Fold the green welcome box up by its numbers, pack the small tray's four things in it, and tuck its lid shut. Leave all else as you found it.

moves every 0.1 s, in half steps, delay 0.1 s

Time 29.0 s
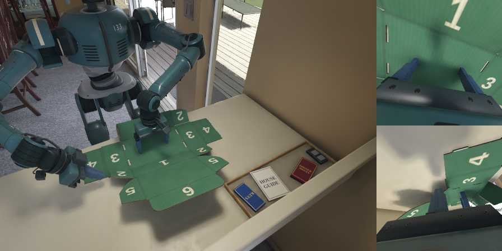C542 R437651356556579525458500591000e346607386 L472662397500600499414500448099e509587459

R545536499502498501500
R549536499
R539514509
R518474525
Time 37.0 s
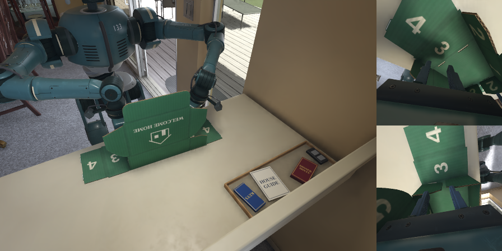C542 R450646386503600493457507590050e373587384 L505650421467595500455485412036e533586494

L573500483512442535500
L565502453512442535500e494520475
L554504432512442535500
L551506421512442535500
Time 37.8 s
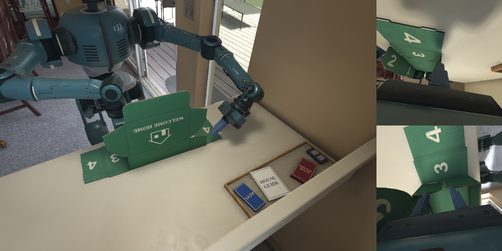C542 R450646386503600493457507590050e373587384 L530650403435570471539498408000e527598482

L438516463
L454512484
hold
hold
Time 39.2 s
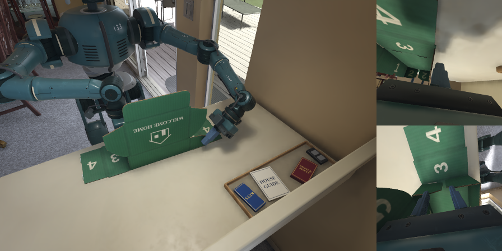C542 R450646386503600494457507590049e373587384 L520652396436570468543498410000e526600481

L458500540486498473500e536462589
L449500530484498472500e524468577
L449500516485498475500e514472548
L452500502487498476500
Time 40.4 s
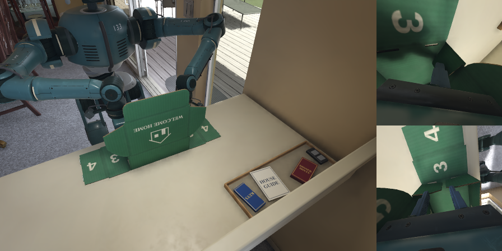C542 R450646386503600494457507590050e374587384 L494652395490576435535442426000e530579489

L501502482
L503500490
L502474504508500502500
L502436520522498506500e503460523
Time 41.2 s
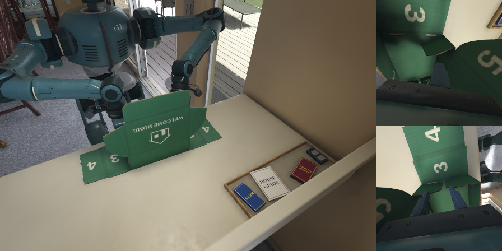C542 R450646386503600494457507590049e374587384 L494638403490584447538454419000e531572496

L514502634541498513500
L515510635541498513500
L516530614542500516500
L516572563542500516500
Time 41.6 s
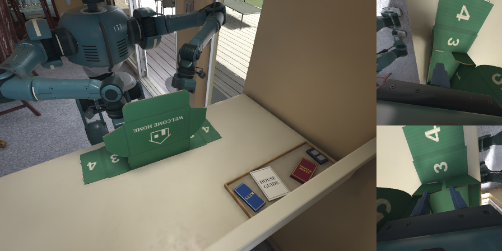C542 R450646386503600494457507590049e373588384 L496637431482594472542482411000e535572514

L522590511537500513500
L533560468e496510437
L533518441506500501500
L518500422
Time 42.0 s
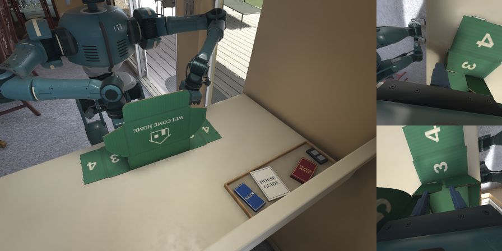C542 R450646386503600494457507590049e373587384 L501651436473596495543507410000e535577508

L495500415502498501500
L465500421502498504500
L444500438505500508500
L434502463506498513500
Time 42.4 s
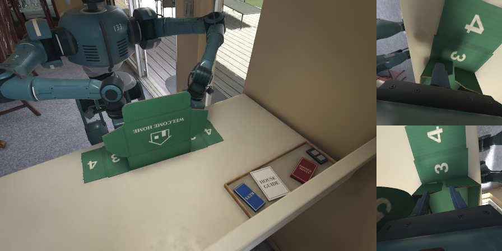C542 R450646386503600493457507590049e374587384 L500650420472596496543509410000e531577492

L432502485507498516500
L439504505508498514500e493504484
L450504517508498510500e494496490
L469502517506500506500
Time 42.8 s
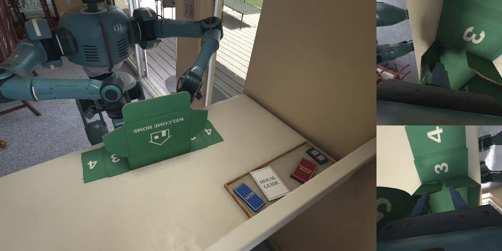C542 R450646386503600494457507590049e374587384 L486650417463593501542518411000e528579484

L484502511
L492502505
L497492501500500500540
L501464494500504500540
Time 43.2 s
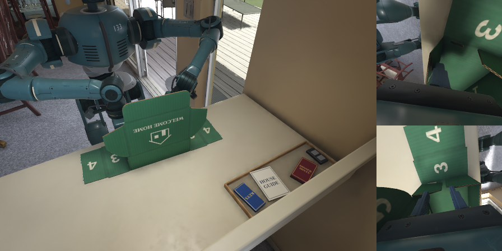C542 R450646386503600494457507590050e374587384 L481651419461592503542521412000e528578484

L509442493497514498540
L525438496491536495540
L545450503486556492540
L561474506485564491540
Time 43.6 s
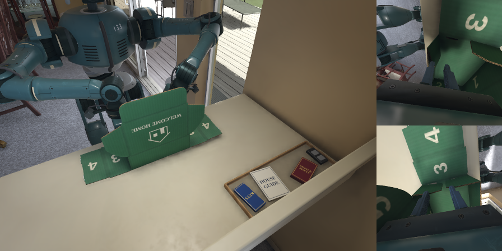C542 R450646386503600494457507590049e374587384 L483640419463593504531517407028e528574485

L571494510486562489533
L574504512486562489500e508498518
L577506511483564490500
L575508510483562490500
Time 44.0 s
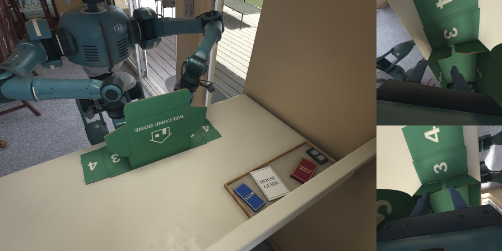C542 R450646386503600494457507590049e374587384 L499637422475597507481503402068e530574490

L575514510485562491500
L572520508485564491500
L569528506483564490500
L564538501483562490500
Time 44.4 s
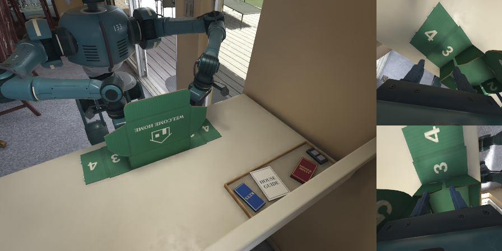C542 R450646386503600494457507590049e374587384 L513639424484599505444495418070e532577495

L558546500486558489500e508516518
L551554500487552490500
R496530495 L540560498490538494500
R496534495 L524568498495520497500
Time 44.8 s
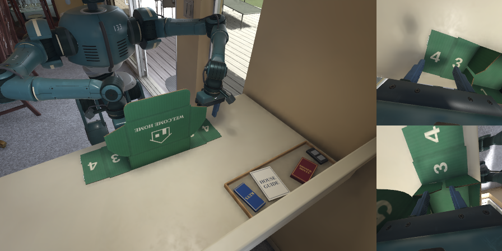C542 R450646386503600494457507590049e374588384 L525648425492600499414493449070e534581499

R496536495 L508566498
L500552496
R496536495 L500534496
L499518497
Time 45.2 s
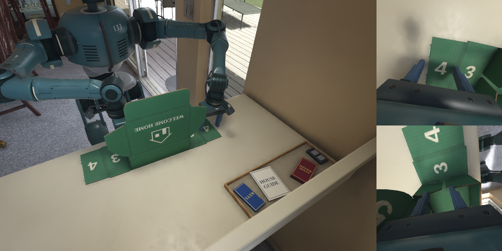C542 R450646386503600493457507590049e374588384 L528661425494600497410493457070e534586498

hold
hold
L489508498501496503500
L479506499501494503500
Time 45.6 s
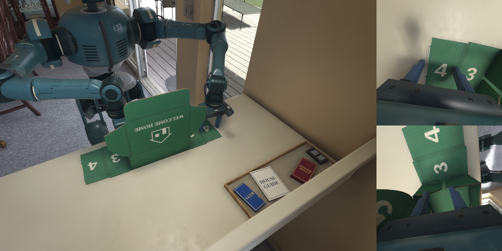C542 R450646386503600493457507590049e374588384 L528662425495600497410494457070e534587498

L479502499
L491494499501498505500
L506470501499498506500
L516456505498498508500
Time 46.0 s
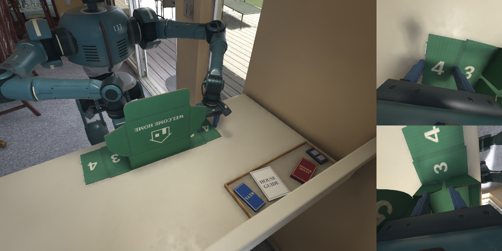C542 R450646386503600493457507590048e374588384 L526660426494600497411493455070e534586499

L518496506499498502500
L511546502502500497500e499510490
L492548493
L480516486
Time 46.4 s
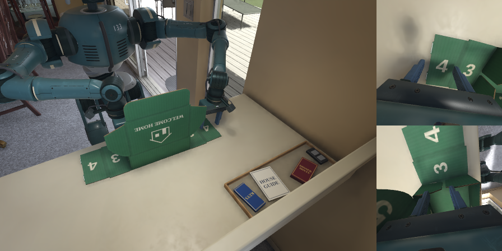C542 R450646386503600493457507590049e374588384 L528660427493600496411492454070e535586501

L480502486500500504500
L487492490497500510500
L497468493490500520500
L493444491484500530500
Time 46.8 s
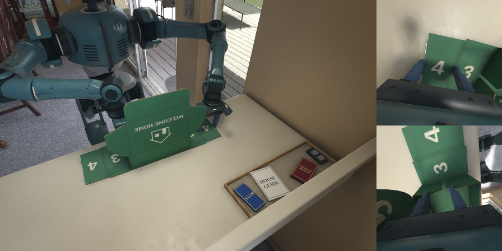C542 R450646386503600493457507590048e374587384 L526661426492600496412491454071e534586499

L488430488482500538500
L481426484480500542495
R496536495 L475428480480500542500
L467432478480502537483
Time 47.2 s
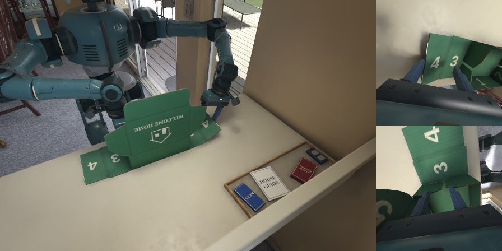C542 R450646386503600493457507590048e374587384 L524647425468593484417464457067e536586507

L460432474481500535500e501498510
L455434471485500533500
L470460480489500522500
L487488490
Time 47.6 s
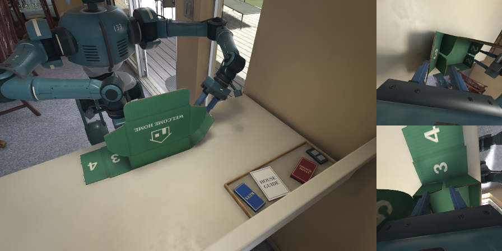C542 R450646386503600493457507590048e374588384 L516632421446579472430439464050e536586509

L500502496
hold
L497500493502500501488
L467490478
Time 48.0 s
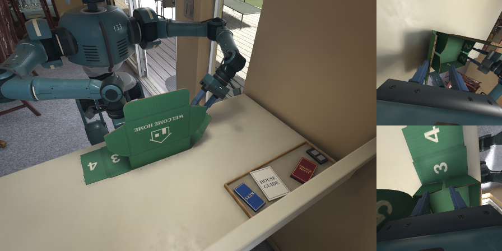C542 R450646386503600493457507590048e374588384 L514630420443577471432436465050e536587509

L435480461501500498500
L415482452504500493500
L413494451507500488500e485470442
L427504459506500485500
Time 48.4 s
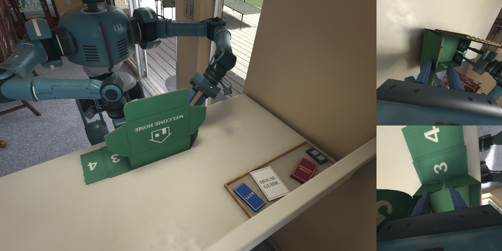C542 R450646386503600493457507590048e374588384 L503627414444578472431438464038e535585504

L442512468505500487500
L455526473507500488497
L460536474508500486500
L467548478511500481488
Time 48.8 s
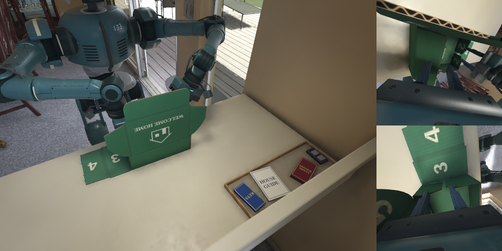C542 R450646386503600493457507590048e374588384 L489629407453585476425447461036e532580493

L479558485514500473474
L496566491518500466500
L510568492520502463482e465484445
L525566494520502463500e464488446
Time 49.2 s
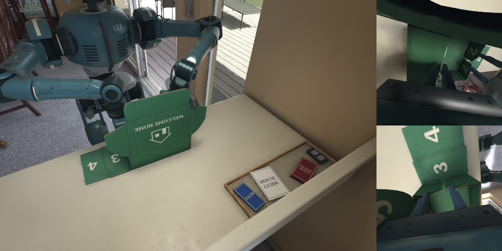C542 R450646386503600493457507590048e374588384 L484640404471594485416467457010e526578482

L535562495520500463500e464492451
L542556499519500465500
L547550500513500466500
L538546502495498474500
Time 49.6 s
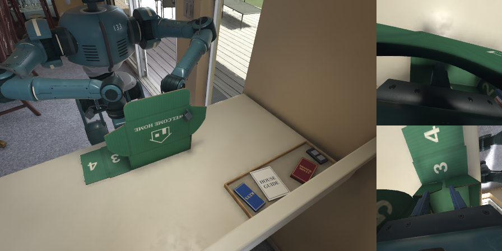C542 R450646386503600493457507590048e374588384 L490652404497600499411497454000e519576471

L525546505478498482500
L511544504481500493500
L510552506
L512556507
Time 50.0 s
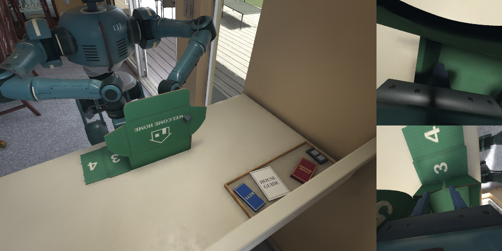C542 R450646386504600493457508590049e374588384 L494658404511599489412504453000e519576471

L514554508
R504530500 L515546509505500499500
R511520504
R513494510
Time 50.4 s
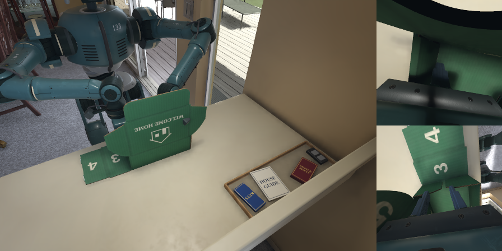C542 R450646386503600493457508590049e374588384 L493661404510599487411503454000e519577471

R505468512503500502521
R485462505502498501500
R466476491500492500500
R456492483500470500500
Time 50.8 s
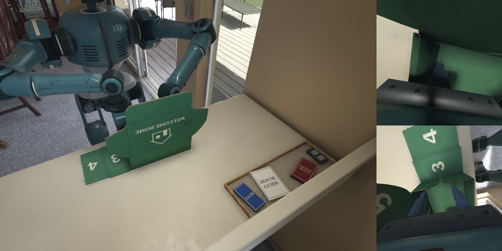C542 R449640388502600495457506590063e374585384 L493661404510599488411503454000e519578471

R456498483500448500500
R456502483502438501500
R456506483502436501500
R457510482502436501500
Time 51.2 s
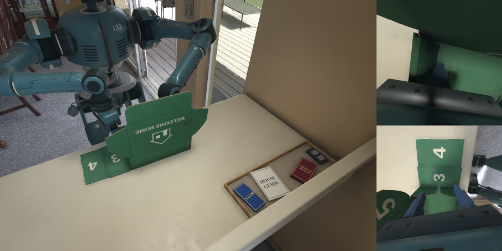C542 R439639385504600495430506571070e362585383 L493661404510599488411503454000e519577471

R457512482502436501500
R459516478502436501500
R463520476500436500500e455506506
R468526472500436500500e466506506
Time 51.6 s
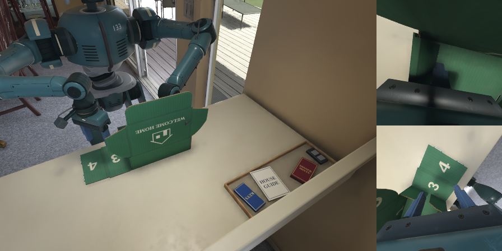C542 R429641382506600498405506532070e351587383 L493661404510599488411503454000e519577471

R473530470502436501500
R476534470502436501500
R480536472500438500500
R486544477500446500500
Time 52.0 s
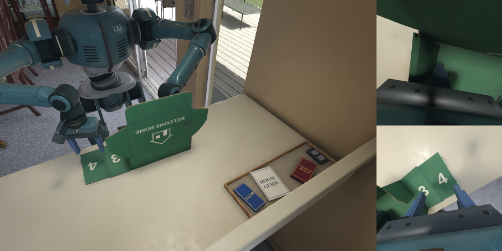C542 R421647375507600501402507479070e343590385 L493661404510599488411503454000e520578471

R490548482500456500500
R494552490501474503500
R500552496
R507546497
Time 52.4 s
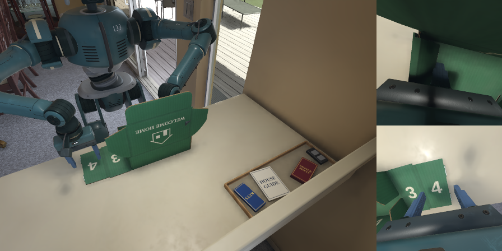C542 R419656373506600502411507455070e342594385 L493661404510599488411503454000e520578471

R505536499500500500500
R505520499
hold
hold
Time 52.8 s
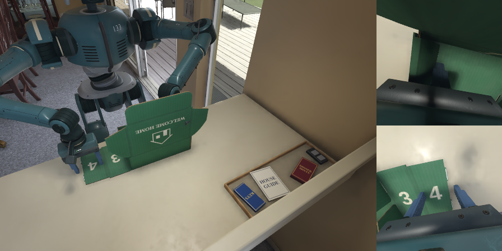C542 R419662372506600502411506454070e343596385 L493661404510599488411503454000e520578471

R519508504
R529504510
R529500510
R513492501
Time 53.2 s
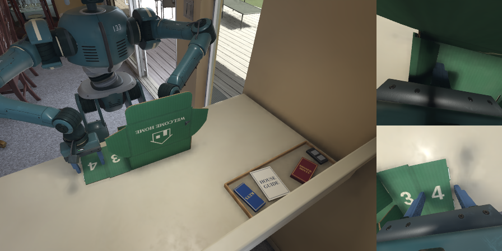C542 R421662373505600502411506454071e345597384 L493661404510599488411503454000e520578471

R500468496503500495500
R492456490504500493500
R488498488501500498500e484494504
R494546494498500503500e502510501
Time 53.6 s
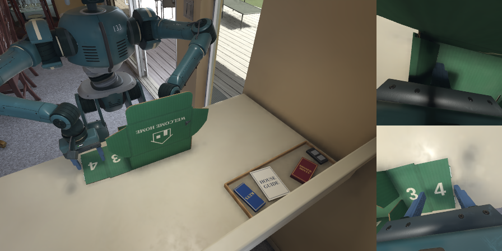C542 R421656373508600503411509454070e343595385 L494661404510599488411503454000e520578472

R511546502500500504500e515514498
R523518509e519504495
R525500508502498497500e511498497
R517490503506498490500
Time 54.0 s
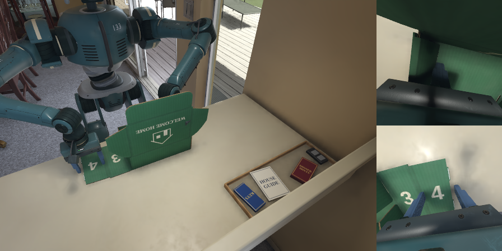C542 R421662373506600502411506454072e345596384 L494661404510599488411503454000e520578471

R510466499511500478500
R512446500516500470500
R519430504520500463500
R524424507520500458495
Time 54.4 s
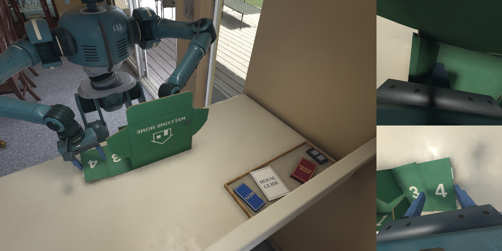C542 R423654374522597511414524455071e337595386 L494661404510599488411504454000e520577471

R531426511519500460500
R537432515520500463483
R549434520519500465500
R552436522518500466500
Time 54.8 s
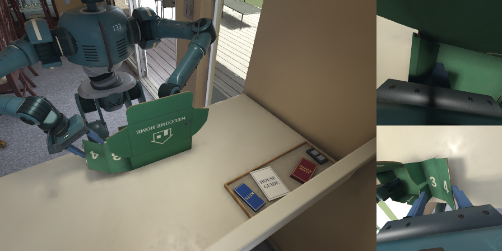C542 R427640377544587522423549460058e332595388 L494661404510599488411504454000e520577471

R537460513512500479500
R517486503
hold
hold
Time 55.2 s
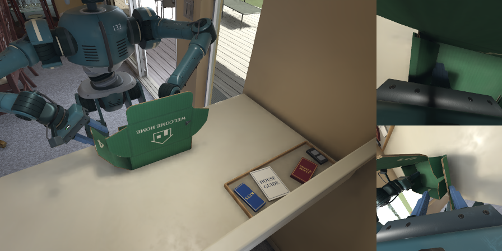C542 R434631380557577529432564465050e332596388 L494661404510599488411504454000e520577471

hold
hold
hold
R505502499
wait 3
R538490514500500500487
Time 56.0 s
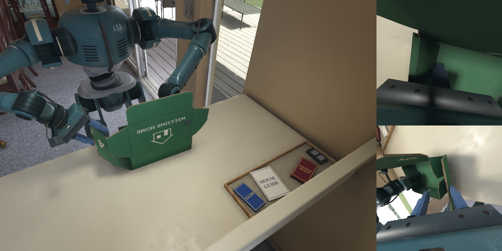C542 R434631380558577529432564465050e332596388 L494661404510599488411504454000e520577471

R574478532499500502500e556486480
R594482542496500507500e583478475
R592494541495500513500e590472477
R577504534494500515500e585476483
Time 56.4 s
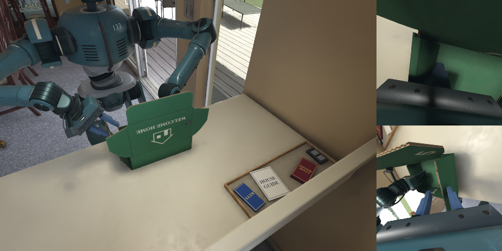C542 R448627387555579527430561463038e347592384 L494661404510599488411504454000e520577471

R564512526494500515500
R553524520495500513500
R547538519493500512486
R537550515489500519500
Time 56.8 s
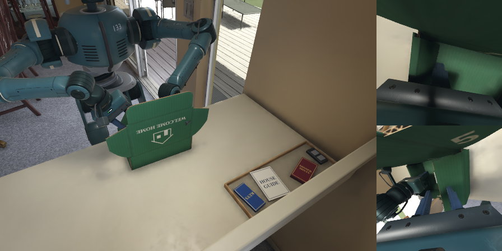C542 R459629393547585524424553461038e359589383 L494661404510599488411504454000e520577471

R525558508485500529478
R513564498484500535500
R503566488482500538484
R491568476481500540500
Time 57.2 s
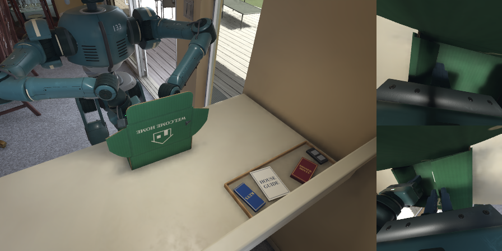C542 R464640395530594514416533456010e373588384 L494661404510599488411504454000e520577471

R483562469480500537500
R478554466481500535500
R475546464483500532500
R484528472489500522500
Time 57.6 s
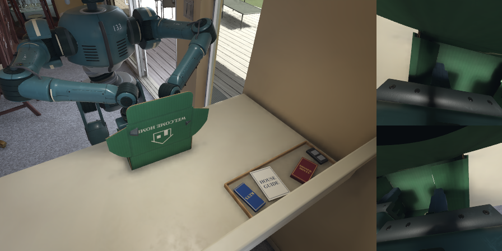C542 R461652391503600501411503454000e385588386 L494661404510599488411503454000e520577471

R495512485
hold
R501504494
R500506496497500498500 L513536510
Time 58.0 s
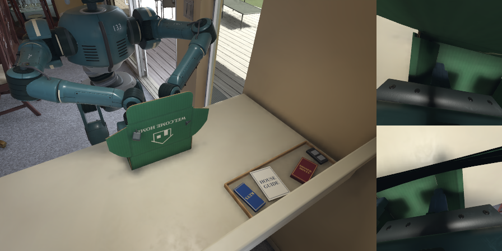C542 R458656388494600496412492454000e388588388 L494661404510599488411504454000e520577471

R490520497482500491500 L511516516503498495500
R481530500470500484500 L512494523499498490500
R475526499468500488500 L518492525495498485500
R463524487475502499500 L531494518492496482500
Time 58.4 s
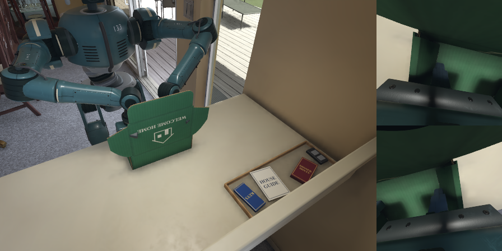C542 R458657388500599484411493455000e385587386 L494661406512598488412505453000e520576473

R457524479484504507500 L540502515496496484500
R454522475489506507500 L542504516498496487500
R462520475488506504500 L537500513494496487500e504486512
R466518475481506500500e488494497 L535500512487496483500e509488517
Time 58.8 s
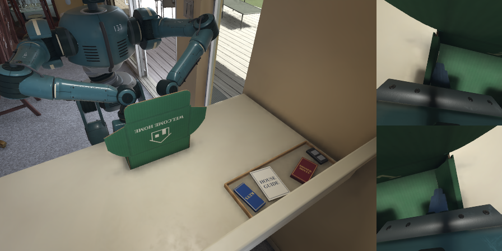C542 R454658387504595471411490456000e381585386 L497660408521596481413510452000e521573475

R474518473468506495500 L534500506475496480500e520508526
R482514475461506488500 L532502501465496477500e522522525
R481520477467504490500 L530510501470494480500
R480530479478504494500 L527518502479494485500
